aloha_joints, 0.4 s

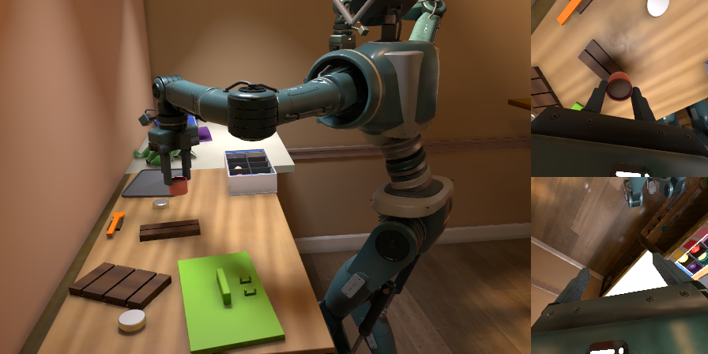R joints -1 121 29 125 -49 92 -136, 296 -293 1160, 0 0 -100, 0 100 0, 110. L joints 69 90 -66 110 -90 93 11, 360 457 982, 0 1 -100, -16 -99 -1, 43. Torso joints 400. Base. Camera -413 1197 1332, 54 -78 -32, -82 -57 -2
[1.203, 1.564, -1.152, 1.914, -1.563, 1.624, 0.190, 0.39, -0.015, 2.110, 0.510, 2.175, -0.859, 1.613, -2.373, 1.00, 0.400, 0.000, 0.000, 0.000]

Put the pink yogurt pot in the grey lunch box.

[1.260, 1.379, -1.182, 2.083, -1.580, 1.677, 0.532, 0.37, -0.015, 2.108, 0.509, 2.177, -0.860, 1.612, -2.373, 1.00, 0.401, 0.000, 0.000, 0.000]
